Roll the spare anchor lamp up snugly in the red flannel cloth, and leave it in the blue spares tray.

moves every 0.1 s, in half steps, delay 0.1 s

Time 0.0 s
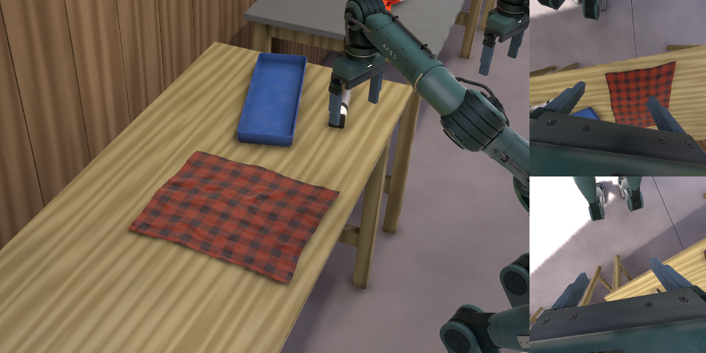C537 R637702625500600500428500431110e703662660 L549698568500600501427501431110e588662506

hold
B501501501
B502503502
B505507504
B508511506
B511514508
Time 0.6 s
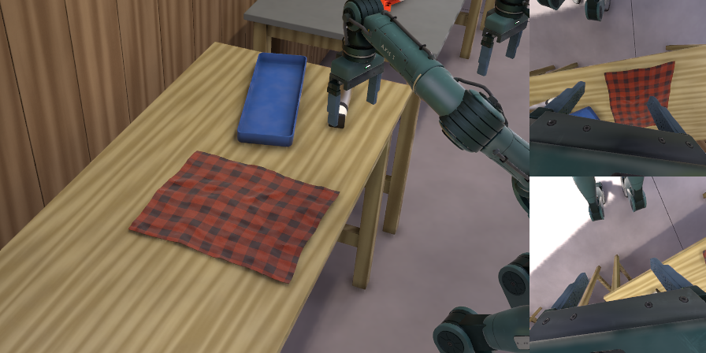C537 R635702624500600500428500430110e699662659 L547698567500600501428501431110e585662504

B513517510
B515521512
B517524513
B519527515
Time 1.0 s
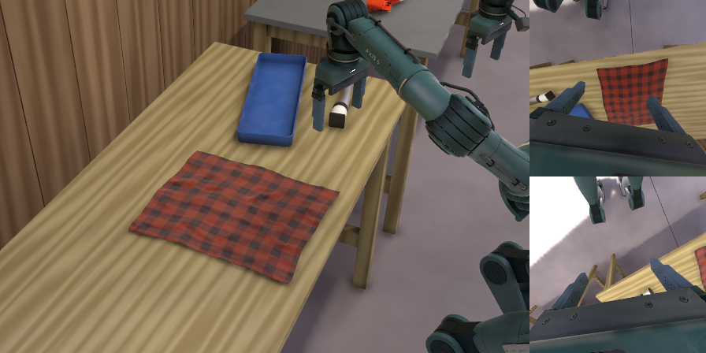C537 R623702621500600500431500428110e685662658 L537698561500600501430501429110e577662499

B520529517
B522531518
B524533519
B526536520
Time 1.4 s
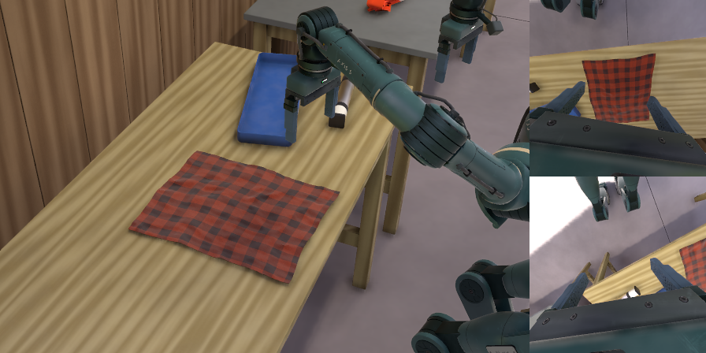C537 R605702615500600500434500425110e664661655 L522698551500600501433501425110e564662491

B526538522
B527539523
B528540523
B529540523
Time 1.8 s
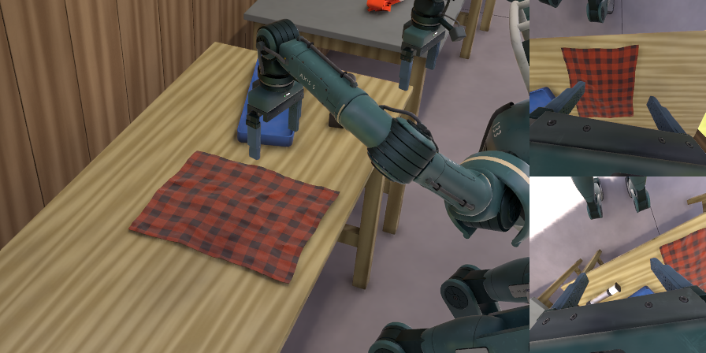C537 R582702606500600500439500421110e638661650 L503698536500600501439501421110e549662479

B529540523
B529541523
B529541523
B528540523
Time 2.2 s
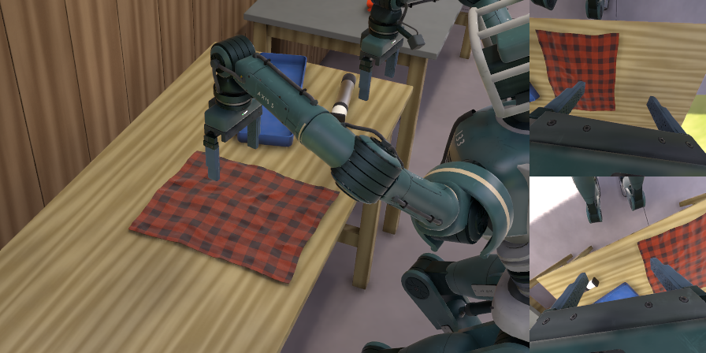C537 R558702595500600500445500417110e611661642 L484698520500600501444501417110e534662467

B528540523
B527539522
B526537521
B525535520
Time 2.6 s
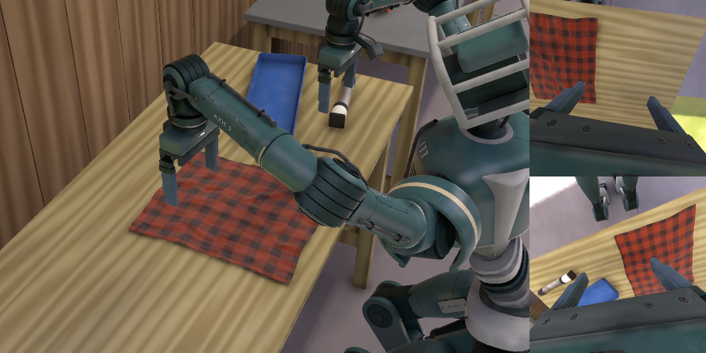C537 R533702581500600500451500413110e586662634 L465698501500600501450501413110e521662453

B524533519
B522531518
B520529517
B518526515
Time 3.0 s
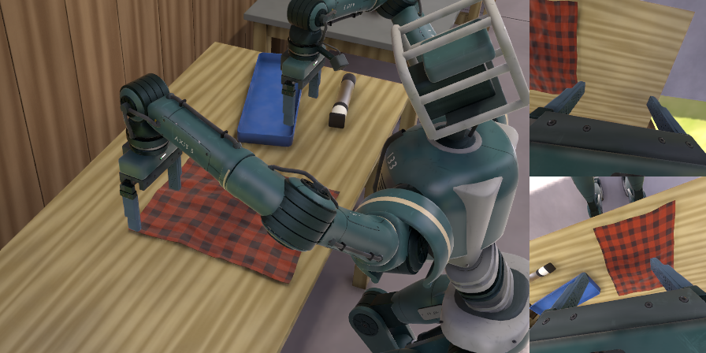C537 R518702571500600500455500411110e566661625 L453698488500600501454501411110e510662442

B516522513
B515519511
B513517510
B510514508
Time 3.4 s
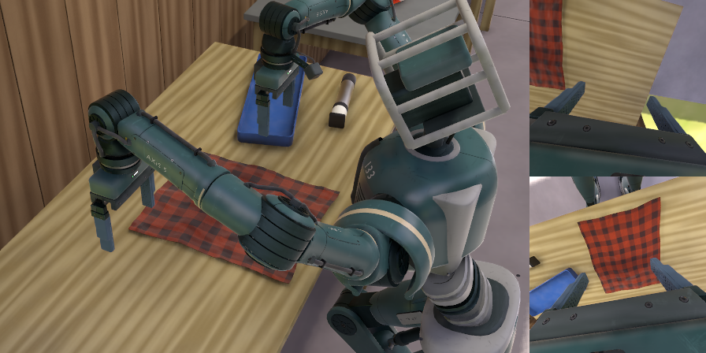C537 R506702563500600500459500409110e553661619 L445698478500600501458501409110e504662434

B507510506
B504506503
hold
hold
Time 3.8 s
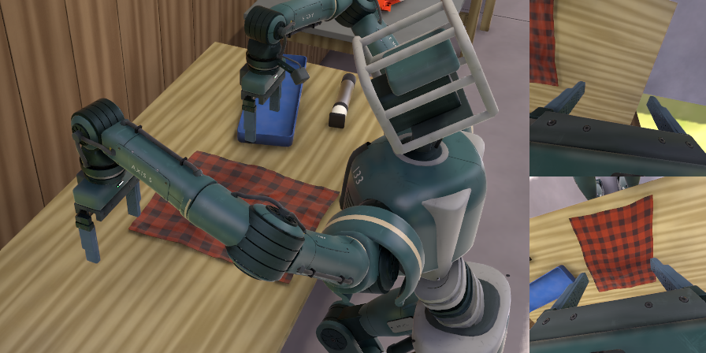C537 R501702560500600500460500408110e549661617 L441698473500600501459501409110e502662431

hold
hold
L499500496
L500498490502500500500
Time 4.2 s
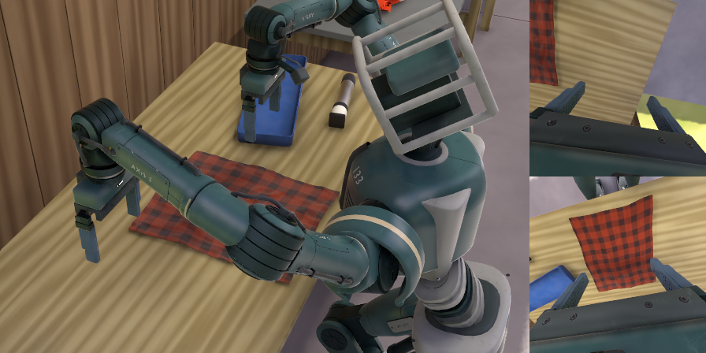C537 R502702560500600500460500408110e549661617 L442698473500600501459501409110e502662431

L502496482
L503496474504500503500
L505496468504500503500e519504477
L506498460505500503500e524506474
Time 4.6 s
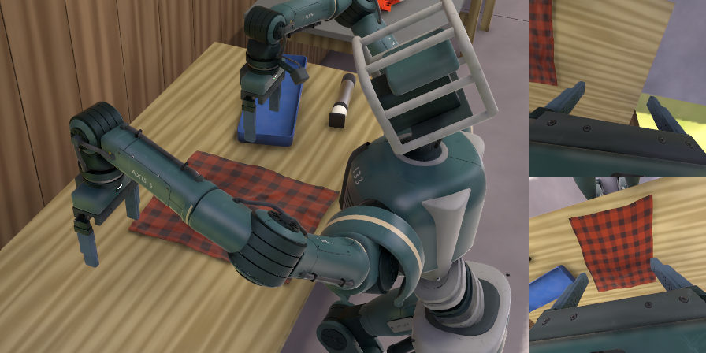C537 R502702560500600500460500408110e549661617 L442697469499600503459502409110e504663427

L509498457507500504500e525510468
L510500453507500504500e526516465
L511502449509502504500e526520463
L513508446510504502500e527528459
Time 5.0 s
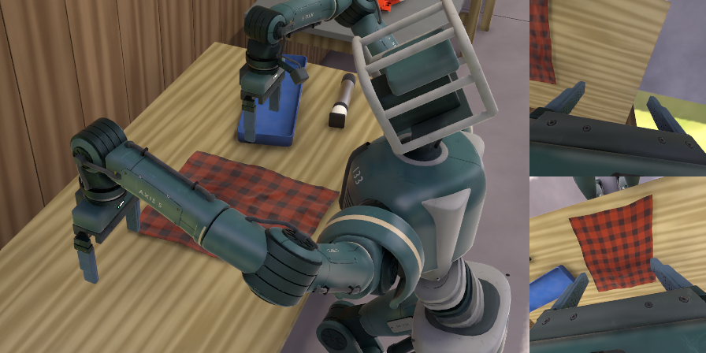C537 R502702560500600500460500408110e549662617 L444697458496599509459507409110e510666420

L513512446512506502500e527532457
L515518448513506505500e527538457
L514522452515508505500e527544457
L515528458516512503500e523550460
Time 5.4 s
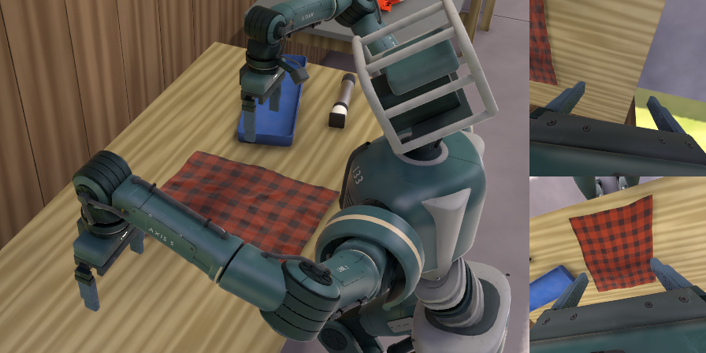C537 R502702560500600500460500408110e549662617 L446700448493598518455513412110e515674410

L513534468516516503500e518554463
L511540476518518504500e513562466
L509544488519520506500e509568469
L506546501519524506500e501568476
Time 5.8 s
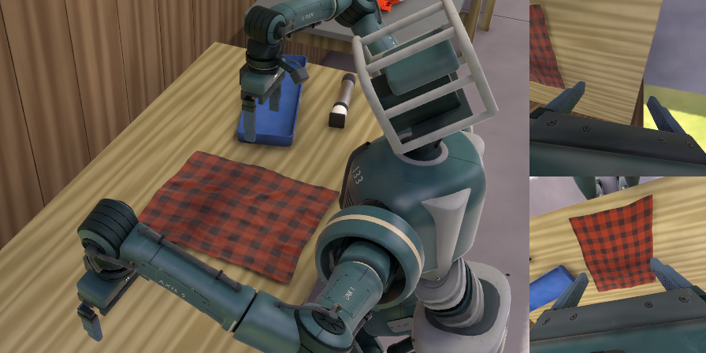C537 R502702560500600500460500408110e549662617 L449708441493594533443523421110e518687403

L503546515519530508500
L500544529516534510500
L497538544516536510500e474568499
L492534556516538512500e462568504
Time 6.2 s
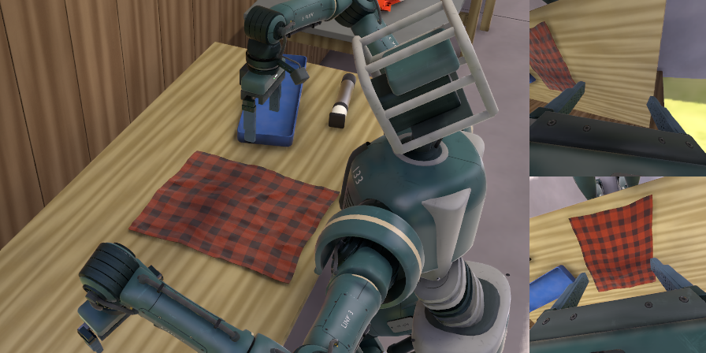C537 R502702560500600500460500408110e549662617 L449716445496589545427528438110e515702401

L488534567516542513500e454566515
Re500498500 L486528579515546515500e448556524
L488518587513548517500e443548529
L490506598510550520500e439534536
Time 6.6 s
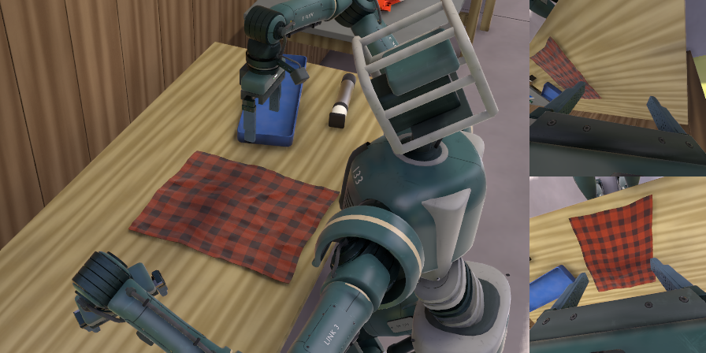C537 R502702560500600500460500408110e549661617 L447723460503584555409525467110e504714405

L493498603508550522500e436520544
L492496609506550522500e434508550
L484512613504540509500e430506561
L474532613500530498500e428504573
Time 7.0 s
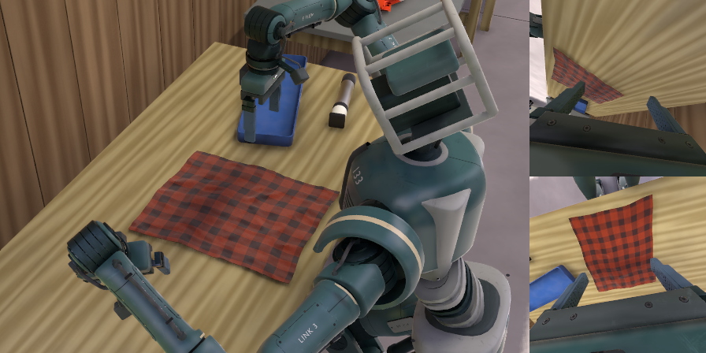C537 R502702560500600500460500408110e549662617 L446723482512582556401512503110e490717417

L474542615495526493500e427494583
L480538614491524496500e435482585
L485534609488522499500e443476586
L489530602485520503500e452472584
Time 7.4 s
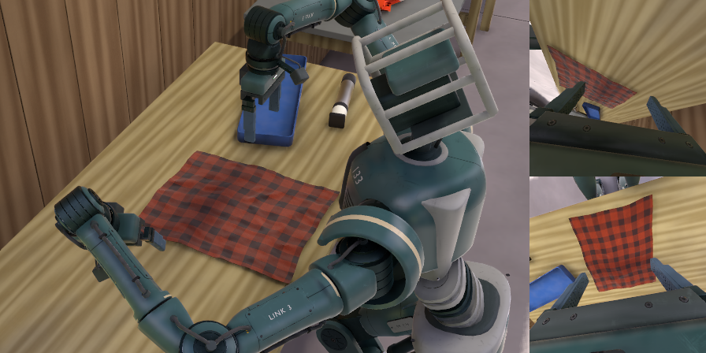C537 R502702560500600500460500408110e549662617 L441732510526584547404517523110e476714435

Re502498500 L491526590482518507500e462462584
L491522582480516510500e468456583
L491518572479514512500e478454577
L489514561479512514500e484454574
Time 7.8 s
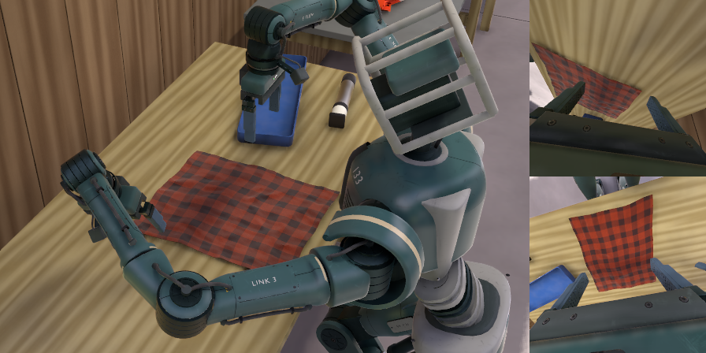C537 R502702560500600500460500408110e549661617 L440737526527590534407516532110e470706453

L488510549478512516500e492454568
L487504540480510518500e495456562
L486500536480508518500e503458554
L484496527482506517500e503460552
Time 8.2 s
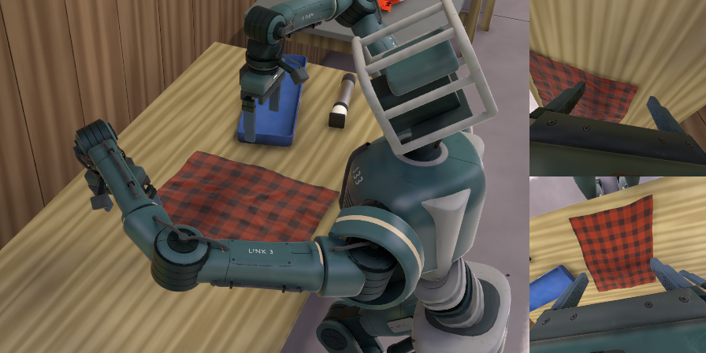C537 R502702560500600500460500408110e549661617 L438739536518597518408510538110e469696466

L483494523484506517500e507462546
L484492517487504516500e508466539
L487492514487504514500e510472533
L488490510489502512500e507480526
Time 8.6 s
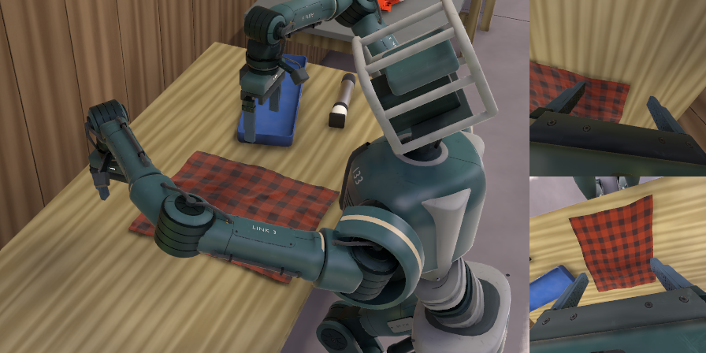C537 R502702560500600500460500408110e549661617 L434737541507600506409504541110e471689475

L491492506492502511500e506484520
L493494505494502507500e505488513
L495496503497500504500
hold
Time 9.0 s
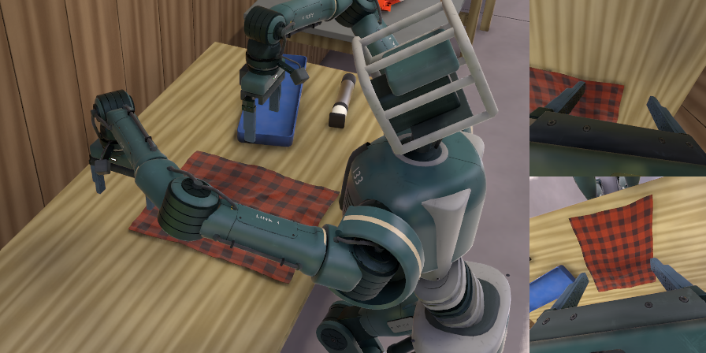C537 R502702560500600500460500408110e549661617 L433736542501600500409500542110e472687478

hold
R508506518500506500460 L500500500500500500460
R518512539500514500500 L500500500500500500460
R530518563500522500500 L502500502500500500460
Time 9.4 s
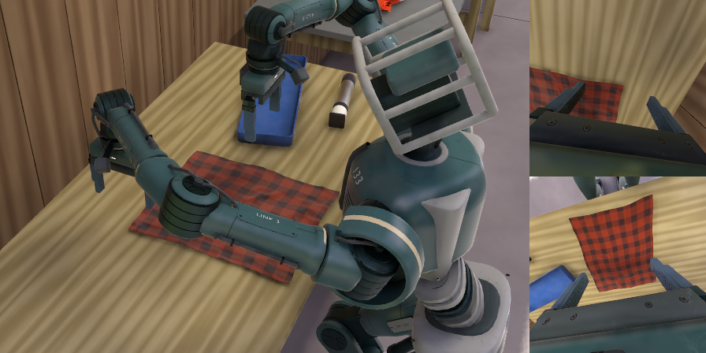C537 R503703563500600500456500410098e551662620 L433736542500600500409500541100e472687478

R538522582500528500500 L500500500500500500460
R542526593500532500500e568524567 L500500500500500500460
R544526593500532500500e573526562 L500500500500500500460
R544526591500532498500e574532558 L500500500500500500463
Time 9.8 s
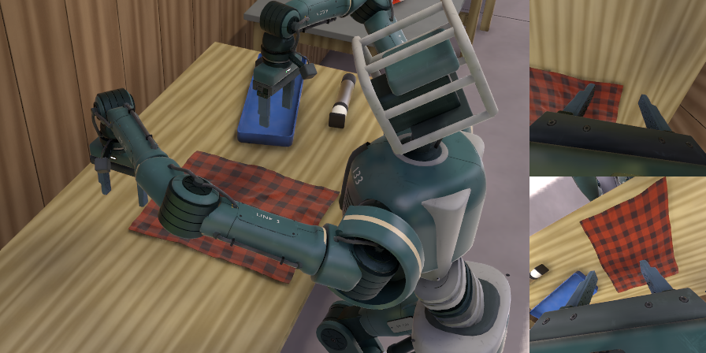C537 R511708579500600500440499420070e565667634 L433736542500600500409500542069e472687478

R544526593500532498500e574538554
R542526593500532500500e576542549
R543528595502534500500e577546543
R545528595502534500500e576550536
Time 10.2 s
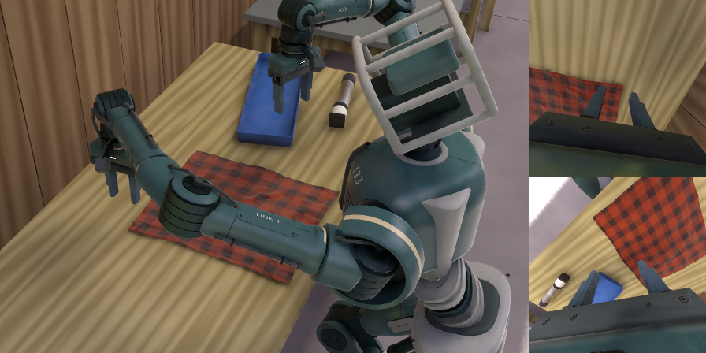C537 R520713598500600499423499437070e581676644 L433736542500600500409500542036e472687478

R544526593500532498500e573554532
R544526593500532498500e572556525
R542526593500532498500e567558520
R544526593502532500500e567558514
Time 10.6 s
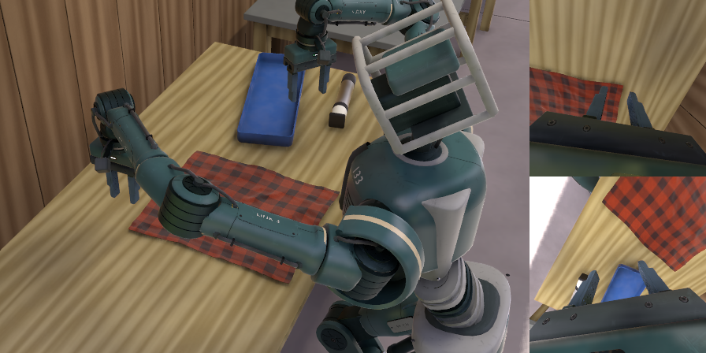C537 R530719618500600499410500457070e597688650 L433736542500600500409500542036e472687478

R543528595502532500500e562558509
R543526595500534500500e556556504
R543526595500534498500e549552500
R543528595502532498500e546550497
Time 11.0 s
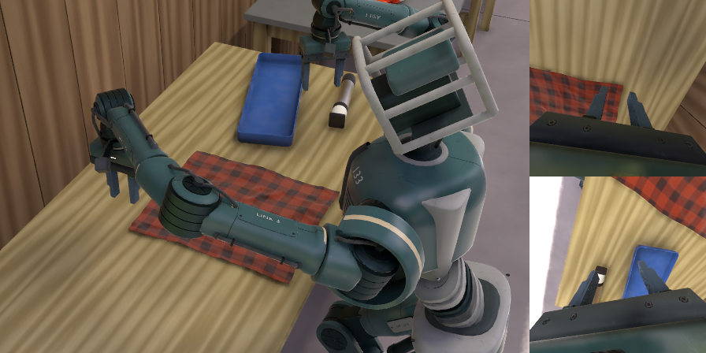C537 R539725638500600499402499480070e609700651 L433736542500600500409500542036e472687478

R542528593502532498500e542544495
R541526588502534500500
R536524581502534500500
R532524572500534500500
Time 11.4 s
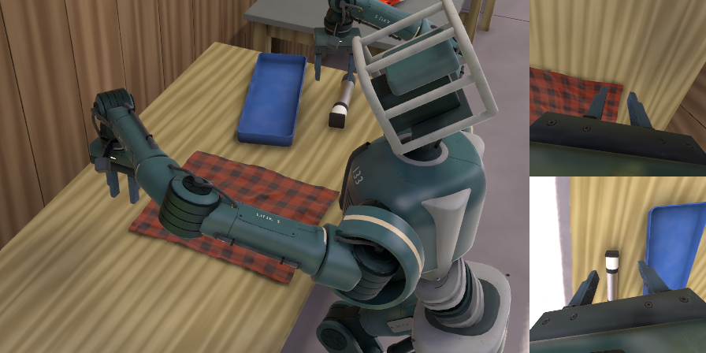C537 R549731659500600500400500508070e617709649 L433736542500600500409500542036e472687478

R526526561500532500500
R527542559502520500500
R527558559
R518562543
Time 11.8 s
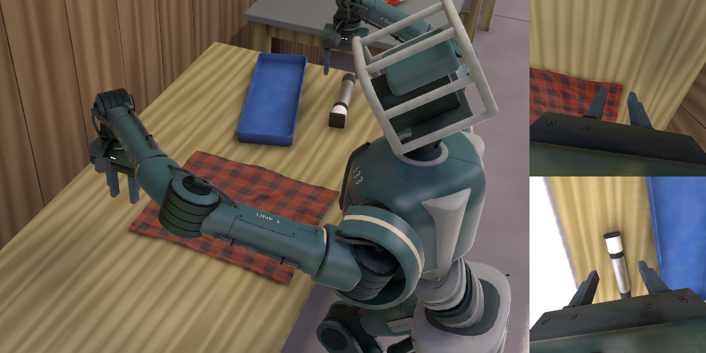C537 R555740672500600500403500523070e621713648 L433736542500600500409500542036e472687478

R508550522
R501528506
R500510500500500500500
hold
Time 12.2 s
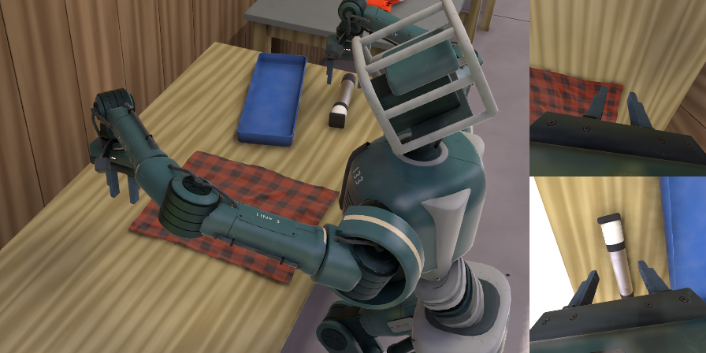C537 R556747675500600500403500522070e623715647 L433736542500600500409500541036e472687478

hold
hold
hold
R498498500
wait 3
R502510511
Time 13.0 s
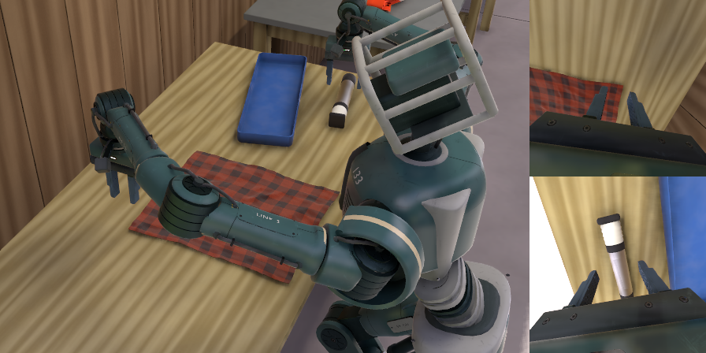C537 R556747675500600500403500523070e623715647 L433736542500600500409500542036e472687478

R503524523
R508544532
R507556534
R505556526
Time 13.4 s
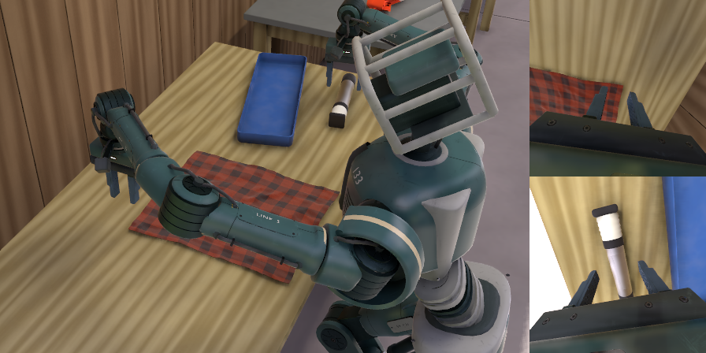C537 R557753679500600500403500523070e623715647 L433736542500600500409500542036e472687478

R501552513e501510496
R502542502
R500532500
R500518498
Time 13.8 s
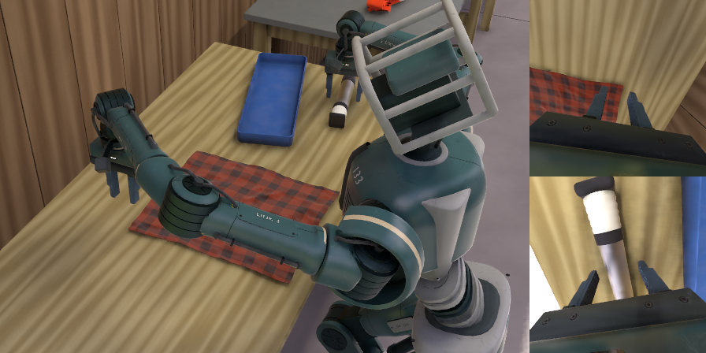C537 R558763682500600500403500523070e624717646 L433736542500600500409500542036e472687478

R500506500
hold
hold
R500500500500500500460
R500500500500500500460
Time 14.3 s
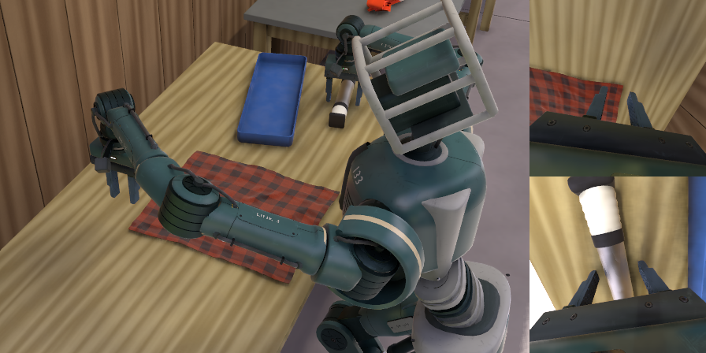C537 R558765682500600500403500523066e624717646 L433736542500600500409500542036e472687478

R500500500500500500460
R500500500500500500460
R500500500500500500460
R500500500500500500461
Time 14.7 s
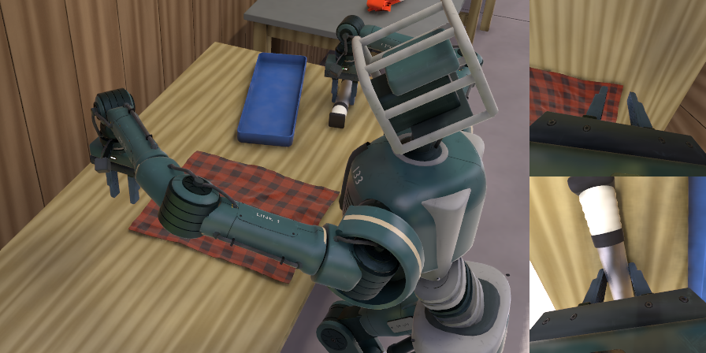C537 R558765682500600500403500523037e624717646 L433736542500600500409500542036e472687478

R500496500
R500480500
R496460497
R487438483
